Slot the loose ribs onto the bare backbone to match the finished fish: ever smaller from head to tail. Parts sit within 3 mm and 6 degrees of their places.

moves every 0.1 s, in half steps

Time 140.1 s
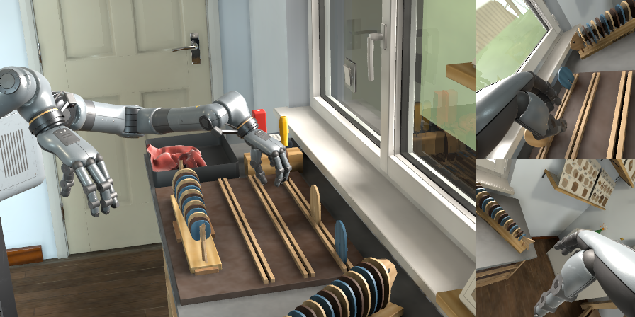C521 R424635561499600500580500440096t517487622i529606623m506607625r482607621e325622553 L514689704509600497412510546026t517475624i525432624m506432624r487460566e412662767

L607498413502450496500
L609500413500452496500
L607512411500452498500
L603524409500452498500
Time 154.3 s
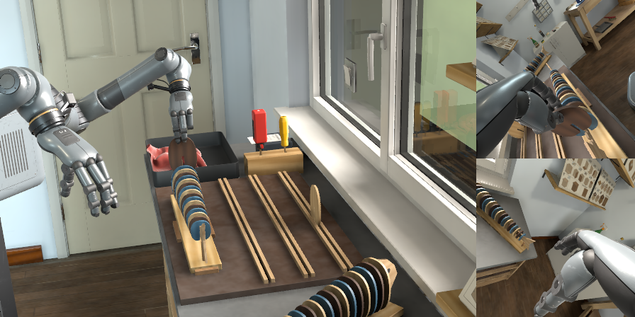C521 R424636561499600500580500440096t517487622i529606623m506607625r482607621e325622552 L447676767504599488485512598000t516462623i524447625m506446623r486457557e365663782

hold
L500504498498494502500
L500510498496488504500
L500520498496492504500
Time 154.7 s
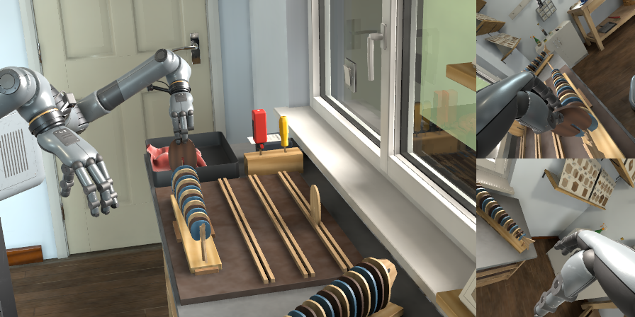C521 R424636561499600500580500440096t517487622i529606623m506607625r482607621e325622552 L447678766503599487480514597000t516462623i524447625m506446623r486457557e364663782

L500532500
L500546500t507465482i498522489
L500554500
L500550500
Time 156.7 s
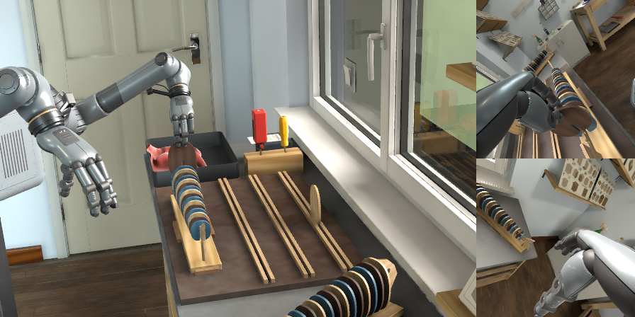C521 R424635561499600500580500440096t517487622i529606623m506607625r482607621e325622553 L447679766502599486479514597000t516462623i524447625m506446623r486457557e364664781

L500486500
L500494500
hold
hold
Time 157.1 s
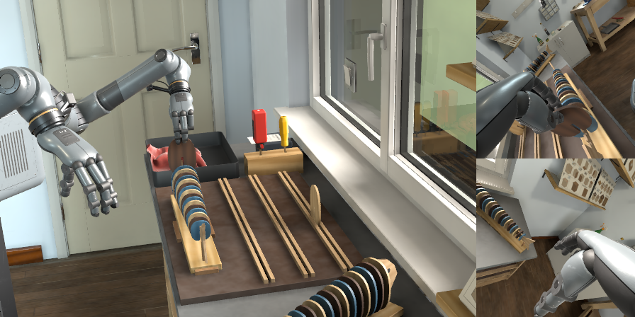C521 R424635561499600500580500440096t517487622i529606623m506607625r482607621e325622553 L447677766502599486479514597000t516462623i524447625m506446623r486457557e364663782

hold
L500504500
L500510500502500500500i498523488
L500520500
L500532500
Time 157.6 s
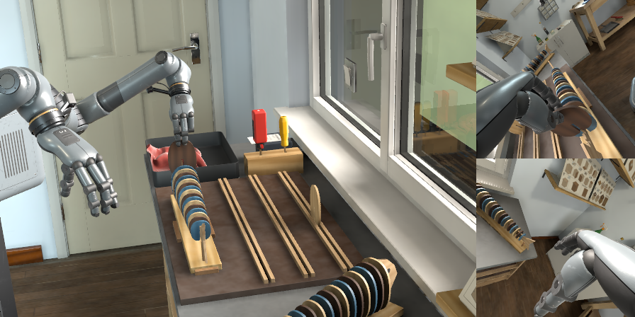C521 R424635561499600500580500440096t517487622i529606623m506607625r482607621e325622553 L447679766502599486479514597000t516462623i524447625m506446623r486457557e364664781

L502544500
L502552500
L500550500
L500540498
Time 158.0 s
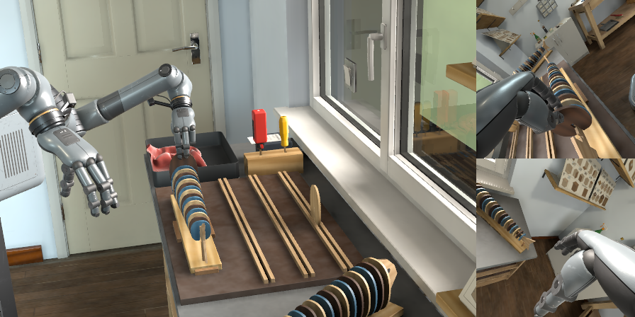C521 R424635561499600500580500440096t517487622i529606623m506607625r482607621e325622553 L447690766502599487480513597000t516462623i524447625m506446623r486457557e363668780

L500526498
L500514500
L500506500
hold
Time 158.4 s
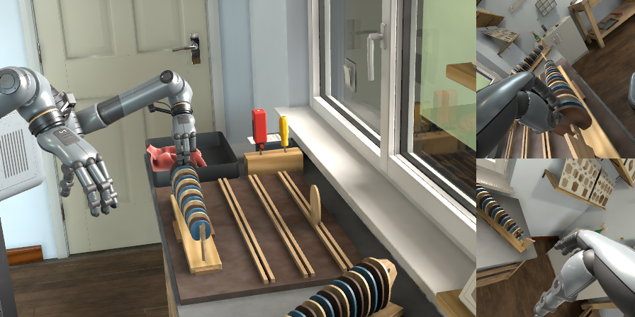C521 R424635561499600500580500440096t517487622i529606623m506607625r482607621e325622553 L447694766502599487480513597000t516462623i524447625m506446623r486457557e362669779

hold
hold
L500502500t504481493i499512495m500508496
Lt500499500i500501500m500501500
L500502500t500501500i500499500m500499500
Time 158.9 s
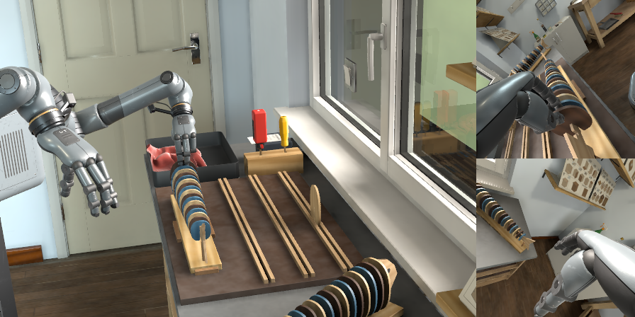C521 R424635561499600500580500440096t517487622i529606623m506607625r482607621e325622553 L447694766502599487480513597002t516464624i524446625m506446624r486457557e362669779

Lt500501500i500498500m500498500
L498498500t500501499i500498499m500498499
L498496502t500502499i500497499m500497499
L498492504t500503499i501494499m500495500r500501504
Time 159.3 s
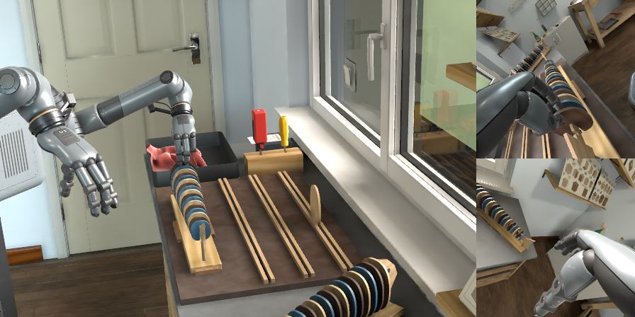C521 R424636561499600500580500440096t517487622i529606623m506607625r482607621e325622553 L447694767502599487480513597007t516466623i524443624m506443623r486457557e362669779

L500490504t500503500i500495500m500496501r500501505
L500492502t500501501r500501505
Lr500501505
Lr500501505
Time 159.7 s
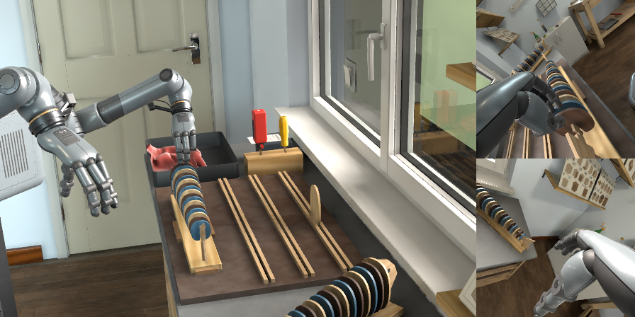C521 R424636561499600500580500440096t517487622i529606623m506607625r482607621e325622553 L447693767502599487479513597012t516468624i525439624m506439624r487459563e362669779

Lt501499500r500501504
Lt501503500i500497500m500497500
L500490500t500507500i501493500m500493500r500500501e498492504
L502480500e500488506
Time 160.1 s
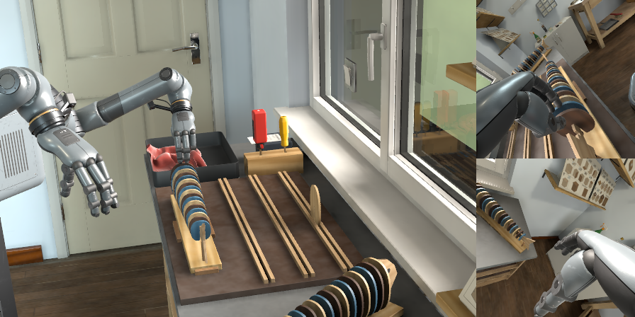C521 R424635561499600500580500440096t517487622i529606623m506607625r482607621e325622553 L447691767502599487479513597020t517472624i525435624m506435624r487460566e362668779

L512476496500494500500
L528480488500486500500
L556488476500474500500
L582496465502462500500
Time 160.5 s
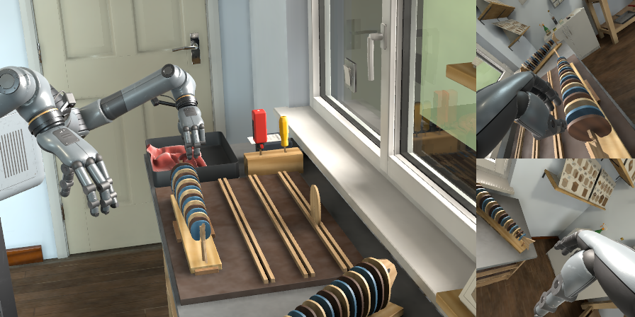C521 R424635561499600500580500440096t517487622i529606623m506607625r482607621e325622552 L456688763504599487465513593026t516475624i525432624m506432624r487460566e365667780

L604498455502452500500
L616498449502446500500
L622500447502444500500e558490500
L624500447502442500500e564484500
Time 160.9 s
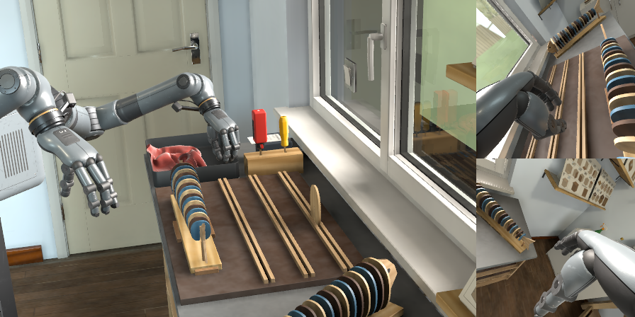C521 R424635561499600500580500440096t517487622i529606623m506607625r482607621e325622552 L482688753507599491432511572026t516475624i525432624m506432624r487459566e377666780

L622498447502442498500e570482496
L622498447502442498500
L624500447502442498500
L626502447502442498500
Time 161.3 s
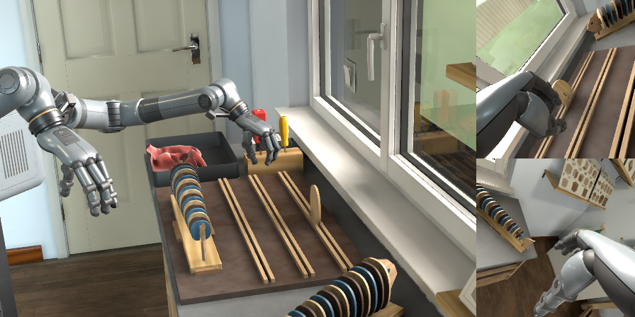C521 R424635561500600500580500440096t517487622i529606623m506607625r482607621e325622553 L509688742509600496408510537026t516475624i525432624m506432624r487459566e396661777

L624508447504442498500
L622518449504444496500e606490435
L612534455502448496500e595512419
L596548459502454496500
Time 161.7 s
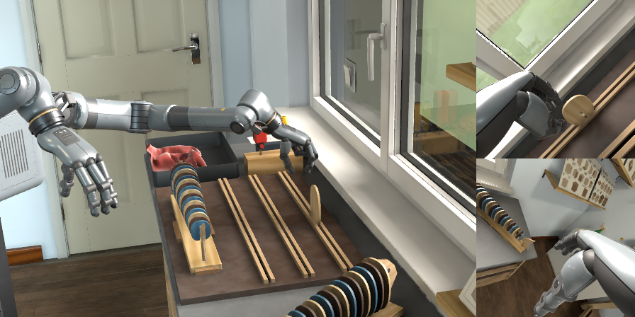C521 R424635561499600500580500440096t517487622i529606623m506607625r482607621e325622553 L534694732510600502400510499026t516475624i525432624m506432624r487459566e419658764

L568542470502468496500
L540528480502482498500
L516514490502490498500
L504506496
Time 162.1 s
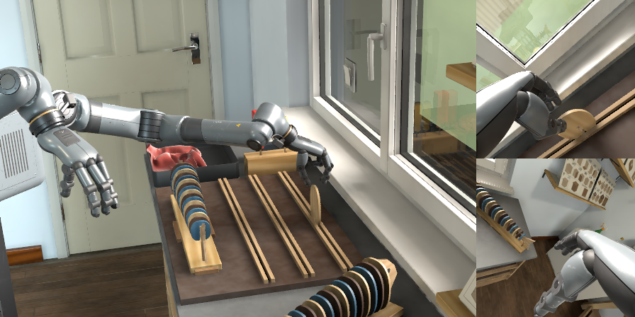C521 R424636561499600500580500440096t517487622i529606623m506607625r482607621e325622553 L542699728510599504402511486026t516475624i525432624m506432624r487459566e427662752

L500502500500500498500
hold
L500502500t501496500i500502500m500502500
L500508498500500502500t501494500i500504500m500504500
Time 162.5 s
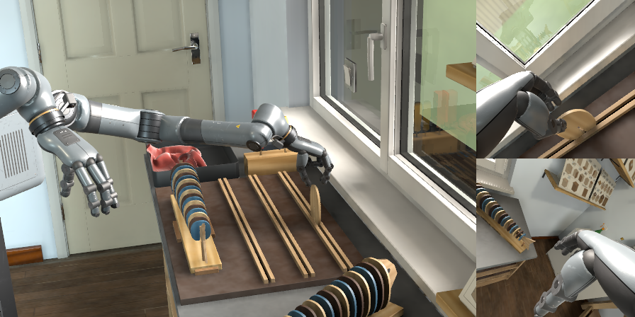C521 R424636561499600500580500440096t517487622i529606623m506607625r482607621e325622552 L542700728511599504402511486024t517473624i525433624m506433624r487459566e427662752

L500518498
L500522498502500502500t500495500i500504500m500504500
L500522500t500496500i500504500m500504500
L500512500t500496500i500504500m500504500
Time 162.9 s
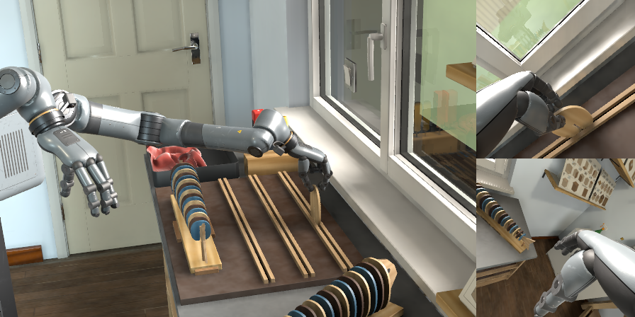C521 R424636561499600500580500440096t517487622i529606623m506607625r482607621e325622552 L542704728509599505401510486012t517467624i525438624m506438624r487459566e428663750

Lt500496500i500504500m500504500
Lt500496500i500504500m500504500
Lt500496500i500505500m500504500
Lt500496500i500505500m500504500
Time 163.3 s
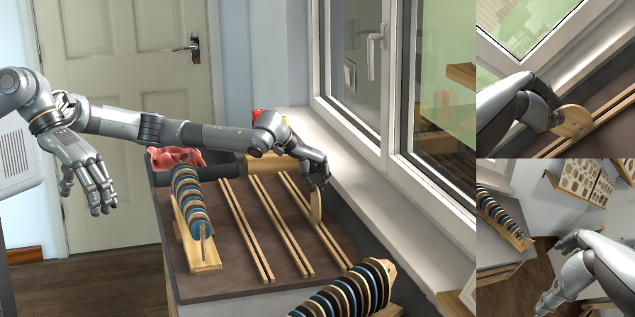C521 R424635561499600500580500440096t517487622i529606623m506607625r482607621e325622552 L542704728509599505401510486005t517463624i525442625m506442624r487459566e428663750

L500498500t499500500i500505500m500505500
L500486500t500498500i500501500m500501500
L498470500t502484494i499507497m500506497r500500499
L498440500t504468486i499513494m500511493r500500497
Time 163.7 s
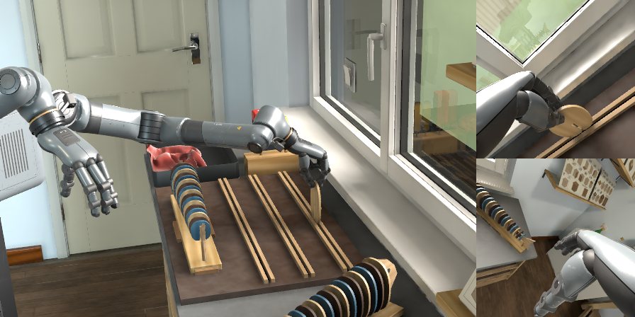C521 R424636561499600500580500440096t517487622i529606623m506607625r482607621e325622552 L542700728509599505401510486001t517462624i524444625m506445624r487459566e428662751

L496418502500502500500t506461478i498519491m500517490
L486404506498506500500t506463479r500500497
L470400514498514500500i498520490m500517490r500500497e486456540
L444400528500526500500t506464480
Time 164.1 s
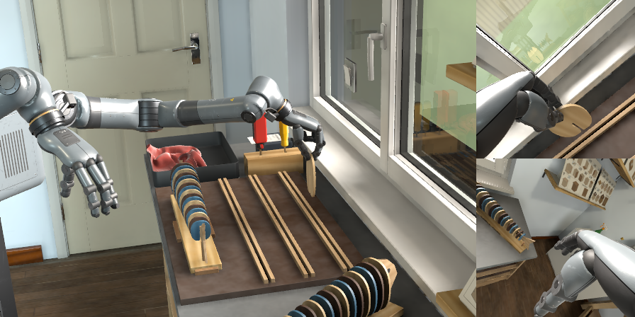C521 R424636561499600500580501440096t517487622i529606623m506607625r482607621e325622553 L538679730510599503401511494000t517460623i524444625m506445624r487459562e427655756

L420404539500536500500r500500497
L400418545498546502500e430496566
L390434551498552500500r500500497
L386460555500554500500
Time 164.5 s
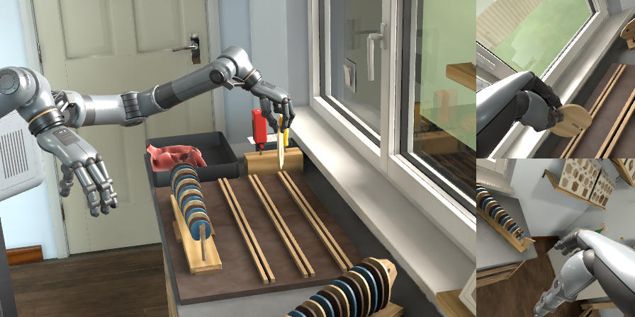C521 R424635561499600500580500440096t517487622i529606623m506607625r482607621e325622553 L516662740512599499405512528000t517460623i524444625m506445624r487459559e412654770

L384482557500556500500
L382496557498556502500m500518490r500499498
L382502559498556502500
L382502559500556502500
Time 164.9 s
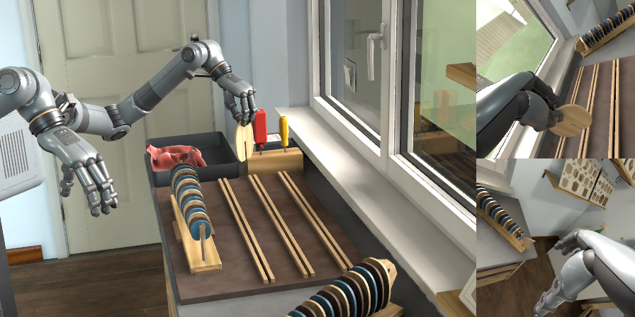C521 R424635561499600500580500440096t517487622i529606623m506607625r482607621e325622553 L490661752511599494424512564000t517460623i524444625m506445624r487459557e397665775

L382502557500556502500r500498499
L382502555498556502500e442502518
L382504557498556502500e422468537
L384504557498556502500e412446543
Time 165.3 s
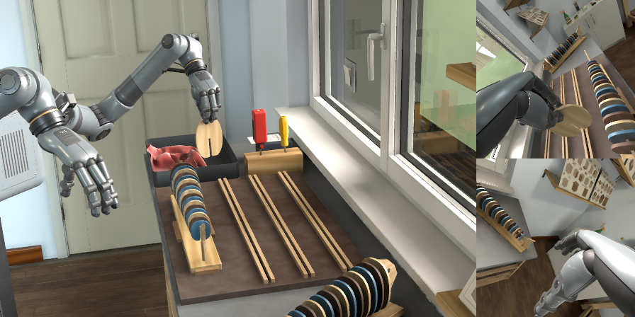C521 R424636561499600500580501440096t517487622i529606623m506607625r482607621e325622553 L465661763508599490456512589000t517460623i524444625m506445624r486457556e383665779

L390506553498552502500e420448533
L412520543498542502500e440470516
L436536530498530502500e450482508
L464552518498518502500e462494502
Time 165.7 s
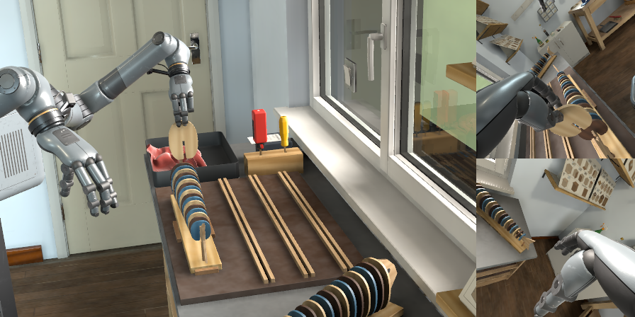C521 R424635561499600500580500440096t517487622i529606623m506607625r482607621e325622552 L448665771505599488481513597000t517460623i524444625m506445624r486457556e368658784

L484558508500508502500e476510496
L496546502e488514494
L500530500e494510496
L500514500
